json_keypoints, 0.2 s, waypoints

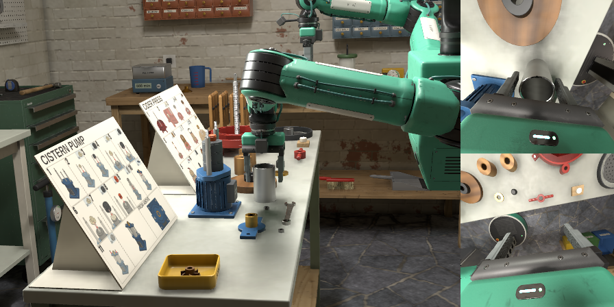R 431 -546 321, 0 0 -100, 0 -100 0, 110. L 525 -85 64, 0 0 -100, -100 0 0, 76. Base. Camera 294 1576 521, 19 -96 -23, -98 -18 -4
{"right": {"points": [431.5, -546.2, 441.5, 431.2, -480.9, 321.6, 431.2, -610.9, 321.4]}, "left": {"points": [524.5, -85.4, 184.1, 476.6, -85.1, 64.0, 572.9, -84.7, 64.2]}, "base": [0.0, 0.0, 0.000]}

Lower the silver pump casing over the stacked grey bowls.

{"right": {"points": [431.5, -546.1, 441.4, 431.2, -481.0, 321.5, 431.3, -611.0, 321.3]}, "left": {"points": [524.5, -85.9, 183.9, 496.6, -85.4, 63.9, 552.9, -85.2, 64.0]}}
